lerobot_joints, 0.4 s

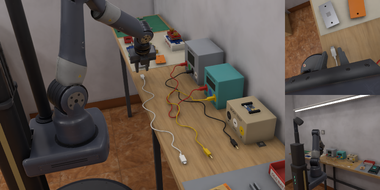R joints -29 22 105 32 45 -84, 376 270 47, 0 43 -90, 100 1 0, 34. Torso joints 371. Base. Camera 167 -1000 674, 13 85 -51, 98 -20 -8
{"j1.pos": -28.7, "j2.pos": 22.1, "j3.pos": 104.8, "j4.pos": 32.4, "j5.pos": 45.0, "j6.pos": -83.6, "grip.pos": 31, "t1.pos": 370.7, "forward.pos": 0.0, "left.pos": 0.0, "turn_left.pos": 0.0}

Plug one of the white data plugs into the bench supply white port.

{"j1.pos": -28.4, "j2.pos": 24.8, "j3.pos": 106.3, "j4.pos": 34.8, "j5.pos": 41.7, "j6.pos": -87.1, "grip.pos": 31, "t1.pos": 370.7, "forward.pos": 0.0, "left.pos": 0.0, "turn_left.pos": 0.0}
